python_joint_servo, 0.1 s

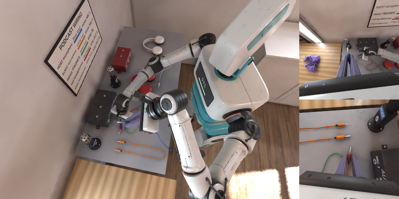R joints 63 6 -68 58 -119 71 -10, 595 20 817, 18 27 -95, 82 -57 0, 21. L joints 107 39 -64 108 -96 102 55, 502 146 1237, 57 -12 -81, -20 -98 0, 13. Torso joints 384. Base. Camera 445 365 1854, -5 -45 -89, -99 15 -1
right.servo_j([1.096, 0.105, -1.192, 1.006, -2.080, 1.241, -0.167])
right.gripper.move(0.021)
left.servo_j([1.870, 0.688, -1.112, 1.881, -1.682, 1.777, 0.957])
left.gripper.move(0.013)
torso.move(0.384)
base.move(0.000, 0.000, 0.000)

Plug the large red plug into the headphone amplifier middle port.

right.servo_j([1.098, 0.102, -1.192, 0.997, -2.076, 1.247, -0.172])
right.gripper.move(0.000)
left.servo_j([1.871, 0.687, -1.112, 1.880, -1.682, 1.778, 0.957])
left.gripper.move(0.000)
